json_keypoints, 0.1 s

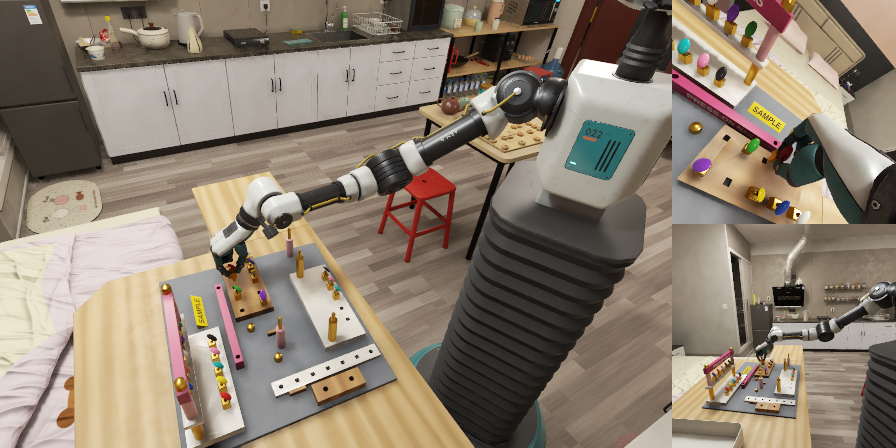R 500 -641 84, 0 0 -100, 85 -52 0, 3, tips 15 34 124, 17 60 126, 7 44 68, -10 40 60, -21 41 54. Base. Camera 949 -52 801, -66 -42 -62, -57 82 5
{"arm": {"points": [500.3, -640.7, 204.1, 490.5, -635.0, 84.1, 509.7, -646.9, 84.1], "thumb": [14.8, 34.3, 123.7], "index": [16.6, 59.9, 125.7], "middle": [6.8, 44.0, 67.6], "ring": [-9.6, 39.9, 59.9], "little": [-20.9, 40.7, 54.2]}, "base": [0.0, 0.0, 0.000]}

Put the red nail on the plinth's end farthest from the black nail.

{"arm": {"points": [495.2, -624.2, 221.0, 486.3, -618.8, 101.1, 503.4, -629.3, 101.0], "thumb": [16.0, 47.4, 119.4], "index": [18.5, 45.0, 120.6], "middle": [6.8, 44.0, 65.0], "ring": [-9.7, 39.9, 58.4], "little": [-21.0, 40.6, 52.5]}}
